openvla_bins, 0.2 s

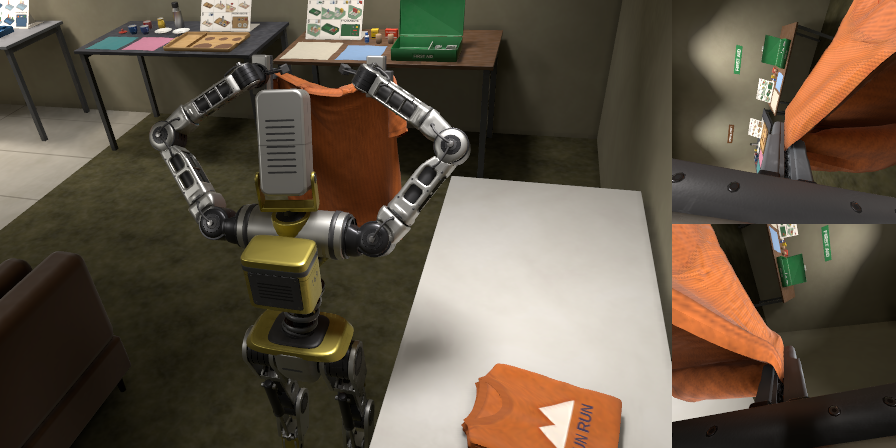R 139 -436 1722, 29 -28 92, 1 -96 -29, 3. L -186 -465 1814, 29 -28 91, -1 95 30, 3. Base. Camera 2133, -9 -82 -57

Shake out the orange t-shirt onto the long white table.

128 128 128 128 128 128 0 128 128 128 128 128 128 0 128 128 128
